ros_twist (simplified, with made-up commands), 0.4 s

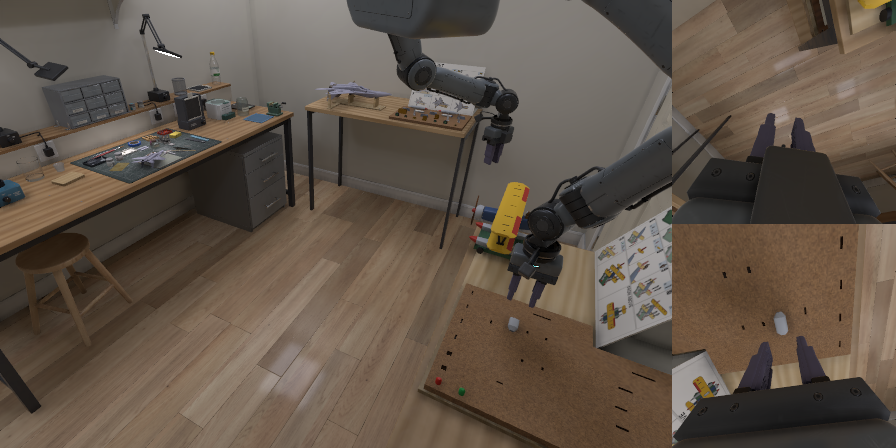R 146 -330 930, 0 0 -100, -59 81 0, 36. L 533 198 990, 0 0 -100, -100 -5 0, 26. Base. Camera -507 -730 1534, 35 76 -55, 91 -41 1

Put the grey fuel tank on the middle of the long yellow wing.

right_twist: {linear: {x: -0.019, y: -0.023, z: -0.104}, angular: {x: 0.00, y: 0.00, z: 0.00}}
right_gripper: {position: 0.036}
left_twist: {linear: {x: 0.000, y: 0.000, z: 0.000}, angular: {x: 0.00, y: 0.00, z: 0.00}}
left_gripper: {position: 0.026}
cmd_vel: {linear: {x: 0.000, y: 0.000}, angular: {z: 0.000}}
